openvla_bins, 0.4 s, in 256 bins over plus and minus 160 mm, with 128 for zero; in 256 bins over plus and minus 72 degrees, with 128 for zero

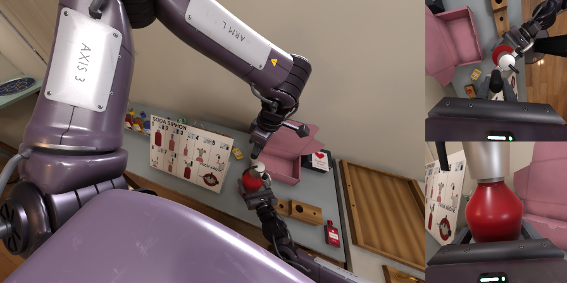R 172 174 647, -21 -65 73, 98 -18 13, 93. L 162 25 508, 1 61 79, -61 63 -48, 26. Base. Camera 726, 0 -62 -79

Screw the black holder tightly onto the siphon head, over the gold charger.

128 128 128 128 128 128 191 128 128 128 128 181 195 1 128 128 128
